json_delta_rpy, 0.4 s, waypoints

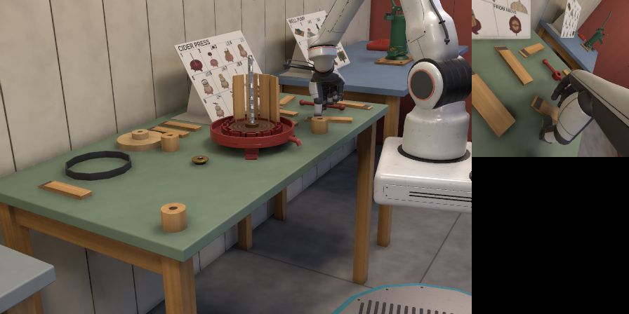R 427 -436 777, 0 -2 -100, 7 -100 2, 28, tips 23 32 155, 23 101 157, 9 62 105, -14 57 94, -30 56 85. Base. Camera 92 1375 1302, 32 -89 -34, -95 -32 -3

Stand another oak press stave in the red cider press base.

{"arm": {"position": {"x": 1.1, "y": 0.0, "z": -23.1}, "rotation": {"roll": 0.0, "pitch": 0.0, "yaw": -0.5}, "thumb": {"thumb_x": 0.0, "thumb_y": -0.5, "thumb_z": 0.0}, "index": {"index_x": 0.0, "index_y": -0.5, "index_z": -0.1}, "middle": {"middle_x": 0.0, "middle_y": 0.0, "middle_z": 0.1}, "ring": {"ring_x": -0.1, "ring_y": 0.1, "ring_z": -0.2}, "little": {"little_x": 0.4, "little_y": 0.0, "little_z": -0.4}}, "base": {"forward": 0.3, "left": 0.0, "turn_left": 0.0}}
